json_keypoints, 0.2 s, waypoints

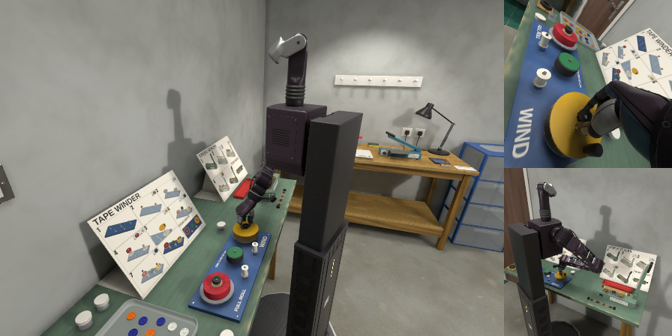R 183 98 79, -1 0 -100, 31 95 0, 13, tips 13 21 105, 14 54 105, 5 38 59, -8 35 51, -18 34 48. Base. Camera -344 758 686, 56 -74 -38, -80 -61 1
{"arm": {"points": [183.8, 98.1, 198.9, 177.9, 82.7, 78.9, 188.1, 113.7, 78.9], "thumb": [13.3, 20.6, 104.8], "index": [13.7, 54.1, 105.4], "middle": [5.2, 37.5, 59.3], "ring": [-8.1, 35.3, 51.4], "little": [-18.3, 33.7, 47.9]}, "base": [0.0, 0.0, 0.000]}

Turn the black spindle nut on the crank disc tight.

{"arm": {"points": [183.9, 97.7, 199.1, 177.0, 79.2, 79.1, 189.3, 116.3, 79.1], "thumb": [9.3, 17.0, 104.3], "index": [16.8, 58.5, 104.9], "middle": [5.2, 37.5, 58.9], "little": [-17.9, 33.7, 47.1]}, "base": [0.6, -0.4, 0.000]}
